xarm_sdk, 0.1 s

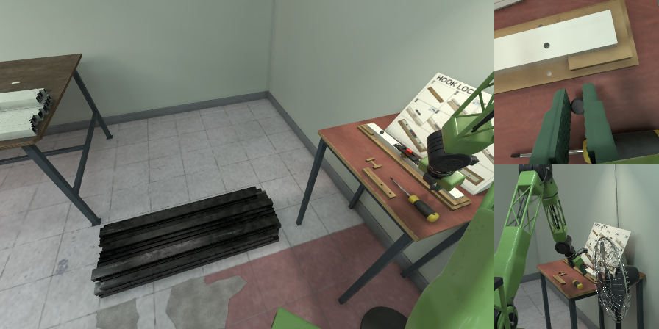R 756 -136 901, 36 -35 -87, -69 -72 0, 15. Camera 13 231 1519, 63 31 -71, 44 -90 0
arm.set_servo_cartesian([756.2, -136.5, 901.4, 180.0, -30.1, -43.5])
arm.set_gripper_position(120)

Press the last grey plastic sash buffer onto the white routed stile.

arm.set_servo_cartesian([800.7, -153.9, 903.4, 180.3, -30.8, -37.7])
arm.set_gripper_position(0)
